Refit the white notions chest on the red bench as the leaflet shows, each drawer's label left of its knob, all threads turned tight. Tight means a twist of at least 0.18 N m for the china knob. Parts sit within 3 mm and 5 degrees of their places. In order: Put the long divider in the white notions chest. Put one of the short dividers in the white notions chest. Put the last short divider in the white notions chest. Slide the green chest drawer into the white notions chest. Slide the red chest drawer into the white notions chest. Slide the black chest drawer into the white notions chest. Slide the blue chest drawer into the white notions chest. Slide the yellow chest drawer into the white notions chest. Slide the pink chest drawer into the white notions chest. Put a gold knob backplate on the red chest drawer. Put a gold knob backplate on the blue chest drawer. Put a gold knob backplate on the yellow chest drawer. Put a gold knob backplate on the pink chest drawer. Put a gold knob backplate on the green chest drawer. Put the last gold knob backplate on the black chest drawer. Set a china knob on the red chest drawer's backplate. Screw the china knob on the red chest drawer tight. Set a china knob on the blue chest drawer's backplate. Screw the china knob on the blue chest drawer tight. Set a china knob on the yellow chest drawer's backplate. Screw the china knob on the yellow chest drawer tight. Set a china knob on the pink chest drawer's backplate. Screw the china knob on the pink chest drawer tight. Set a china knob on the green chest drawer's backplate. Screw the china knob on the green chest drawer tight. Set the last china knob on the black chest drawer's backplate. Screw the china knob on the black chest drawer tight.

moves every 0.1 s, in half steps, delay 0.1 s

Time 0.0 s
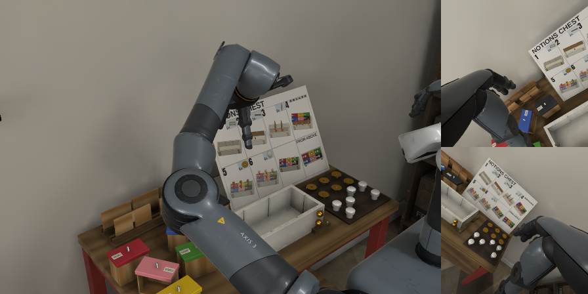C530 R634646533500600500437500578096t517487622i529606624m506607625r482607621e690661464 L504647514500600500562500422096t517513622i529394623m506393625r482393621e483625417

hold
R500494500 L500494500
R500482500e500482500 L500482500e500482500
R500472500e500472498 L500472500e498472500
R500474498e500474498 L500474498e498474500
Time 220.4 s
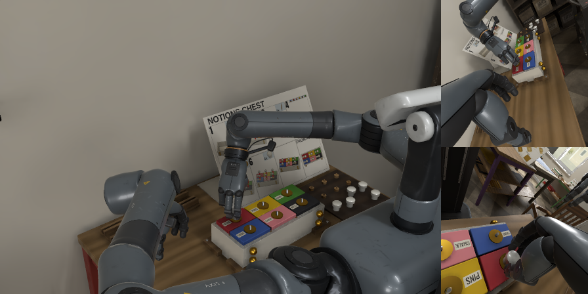C530 R508706521501600502463502407021t516528623i525566624m506565624r487540561e594647518 L468683459500600500455500411066t517494624i527412625m506412625r487460567e467625351

R500498498500598500500t501507499
R500498498500598500500t501508499i500497500m500497499r500501498
R500500500500586502500m500496499r500501498e550434496
R500500500500570502500i500497499r500501498
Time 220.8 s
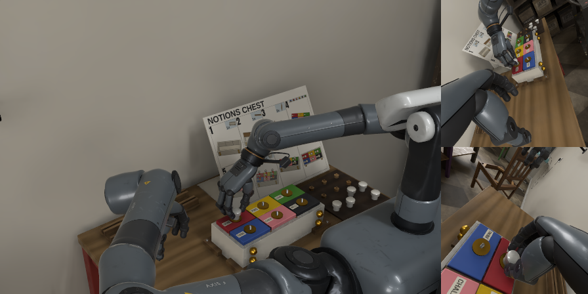C530 R508706521501600503411502455021t516529624i525566625m506565624r487541559e612639521 L468683459500600500455500411066t517494624i527412625m506412625r487460567e467625351

R500500500500564502500r500501498
R498500500500562502500e504448486
R500500500500562500500
R500500498500560500500
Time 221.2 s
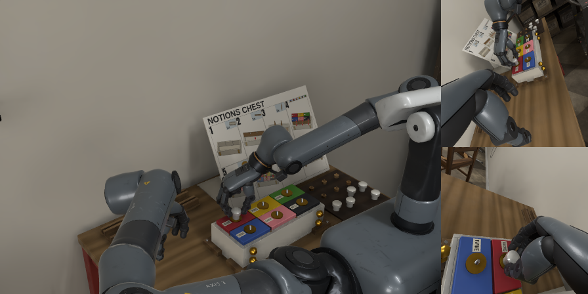C530 R508705521500600503400500501021t516529624i525566624m506565625r486542557e615626519 L468683459500600500455500411066t517494624i527412625m506412625r487460567e467625351

R498500498500562502500
R498500500500576502500
R498500502500594502500e464518503
R496500502500604502500
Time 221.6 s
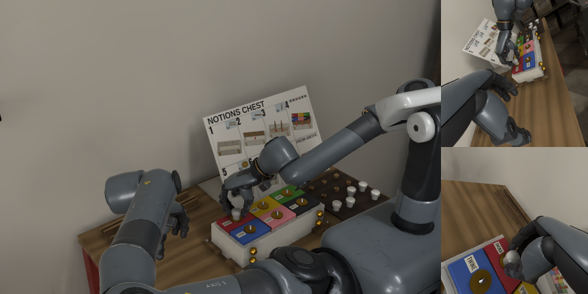C530 R508705521500600502415499552021t516529624i525566624m506565625r486543557e615628519 L469683459500600500455500411066t517494624i527412625m506412625r487460567e467625351

R496500500500606502500
R496500502500606500500e412506485
R498500502500604500500t503508498 L500500500
R498500502500606500500e409512473
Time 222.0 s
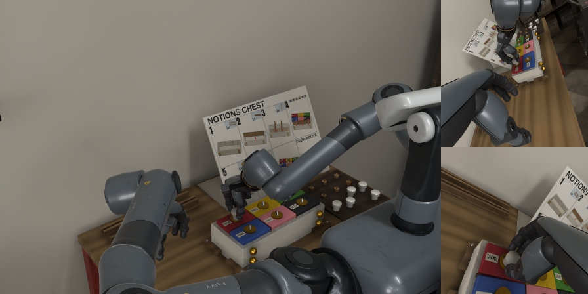C530 R507705521499600502477498597021t514528624i525565624m506565625r486543557e600630518 L468683459500600500455500411066t517494624i527412625m506412625r487460567e467625351

R498500502500604498500
R498500500500570498500t506509498
R498502498500528498500
hold
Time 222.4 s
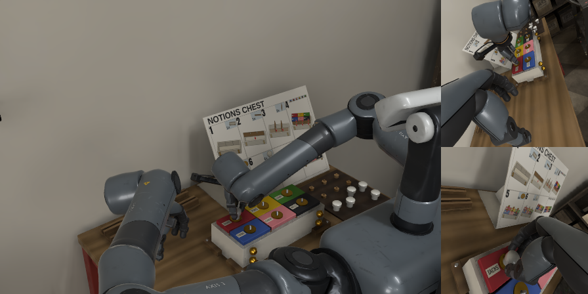C530 R507705521499600502537498593021t515529624i525566624m506565625r486543557e584634513 L468683459500600500455500411066t517494624i527412625m506412625r487460567e467625351

R502500500
hold
Rt503506499m500497499
R498500502500494500500t501502500i500499500m500499500
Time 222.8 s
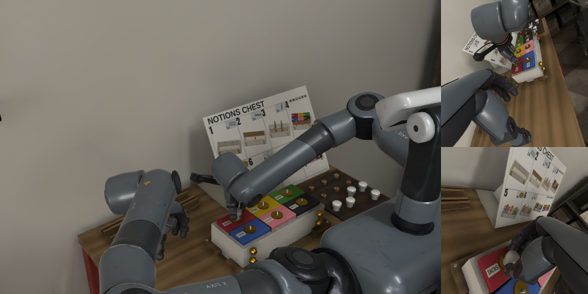C530 R507705521500600502537498593021t516529624i525566624m506565625r486543557e583634513 L468683459500600500455500411066t517494624i527412625m506412625r487460567e467625351

R500500502500486502500t500499500i500501500m500501500
R500500500500464500500t500499500
R500500500498438500500t500498500i500502500m500502500e544482515
R500498500498416500500t500498500i500503500m500503500
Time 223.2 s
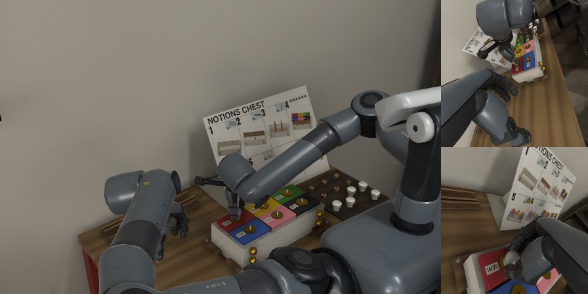C530 R507705521500600502518498598024t516527624i525567624m506566625r486543557e586633514 L468683459500600500455500411066t517494624i527412625m506412625r487460567e467625351

R502500498500402500500t500498500m500503500
R504502498500398500500i500500499e589490521
R502500500500396500500t500499500i500499500r500499504
R500500500498396500500i500500501r500499505e578492508
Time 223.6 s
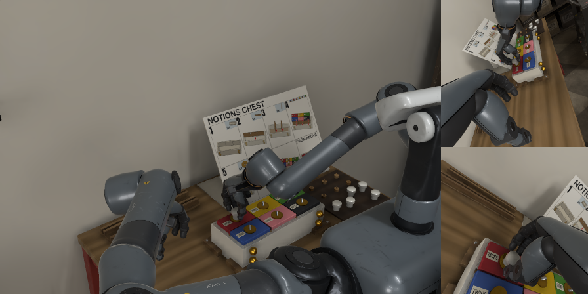C530 R507705521500600502447498585028t516525624i526569624m506569625r486542557e602630518 L468683459500600500455500411066t517494624i527412625m506412625r487460567e467625351

R502500500498400500500i500501501r500499505
R502498500500434502500r500499505
R500498502t501500500r500499505
hold
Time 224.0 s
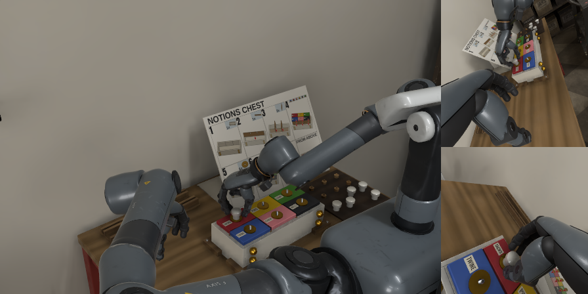C530 R508705521500600503409499541029t516524624i526569625m506570625r487541564e615628519 L468683459500600500455500411066t517494624i527412625m506412625r487460567e467625351

hold
Rt500503500i500497500m500497500
Rt500506500i499494500m500495500
Rm500495500
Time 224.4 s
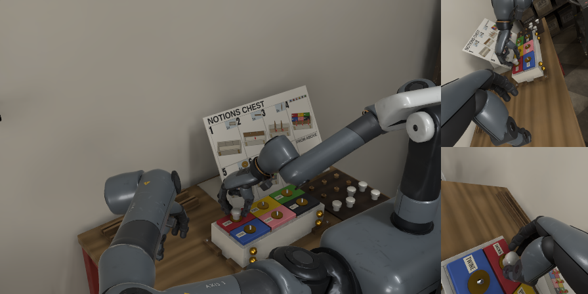C530 R508705521500600503409499541026t517525624i525568625m506568625r487540566e615629519 L468683459500600500455500411066t517494624i527412625m506412625r487460567e467625351

Rt500500499i499494500m500494500
Rt500506498i500497499m500498499
Rt502518495i499492497m500493497r500500498
Rt503530490i499488496m500490495r500500497
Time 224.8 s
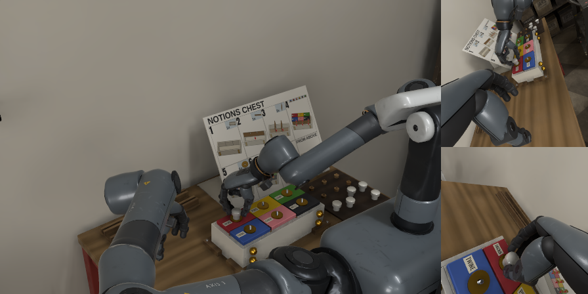C530 R507705521500600503409499541022t517526624i525564625m506564625r487540566e615629519 L468683459500600500455500411066t517494624i527412625m506412625r487460567e467625351

Rt504532488i499486495m500487494
Ri499485495r500500497
R500500500500502500500m500486494r500500497
R500502500498508500500t504529489
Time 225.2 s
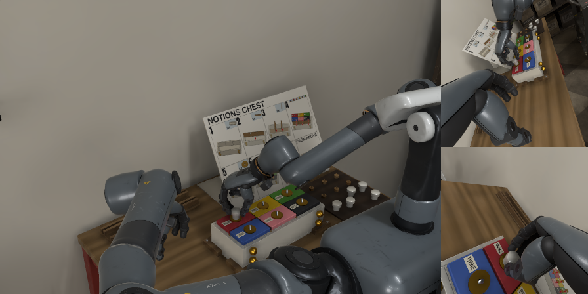C530 R508705521500600503409499541019t516529623i525564625m506564625r487540563e615629519 L468683459500600500455500411066t517494624i527412625m506412625r487460567e467625351

R500502500498524500500r500500497
R502502500500538500500e484502499
R500502500500546500500
R500502502500546500500t506530489r500501498
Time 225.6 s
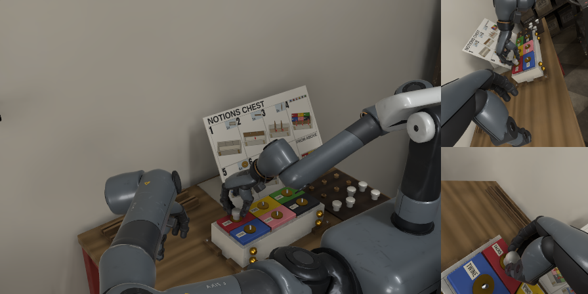C530 R508705520499600502419498559019t514529623i525564625m506565625r487540559e614629519 L468683459500600500455500411066t517494624i527412625m506412625r487460567e467625351

R500502502500546500500
R500502502500546498500
R500502502500546498500t509530488r500501499e462498495
R502502502500546500500
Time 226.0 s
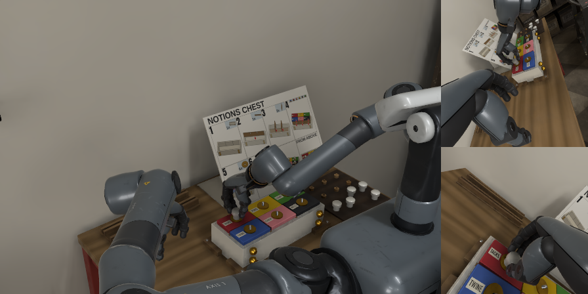C530 R507705520500600502444498583019t512529623i525563624m506566625r487541558e607630519 L468683459500600500455500411066t517494624i527412625m506412625r487460567e467625351

R502502502500546500500
R502502500500546500500t511530488m500484493r500501499
R502502500500530498500
R502500500500512498500t513530488
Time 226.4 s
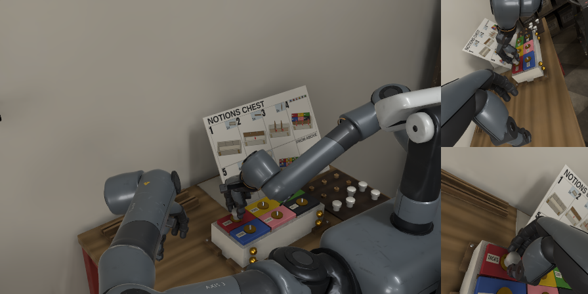C530 R507705520499600502473498596018t511529623i525563624m506566625r486543557e599631518 L468683459500600500455500411066t517494624i527412625m506412625r487460567e467625351

hold
Rt514530488
R502500500500498500500t511524492i499489497m500487495
R502500500500486500500t504510498i500496499m500495498e508492500
